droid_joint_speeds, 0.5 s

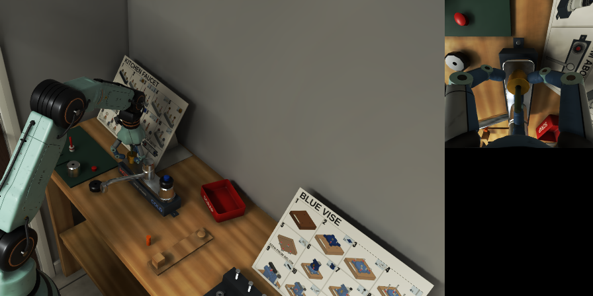R joints -20 25 90 -4 57 53, 484 179 81, 0 0 -100, 85 -52 0, 37, tips 0 -32 134, 21 12 133, -21 12 133. Torso joints 254. Base. Camera -189 -810 1125, 59 50 -63, 71 -70 11

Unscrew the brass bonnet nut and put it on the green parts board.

[0.00, 0.00, 0.01, 0.00, 0.00, -0.01, 0.89, 0.000, 0.050, -0.028, -0.054, -0.032, -0.053, 0.054, -0.030, -0.051, 0.000, 0.000, 0.000, 0.000]
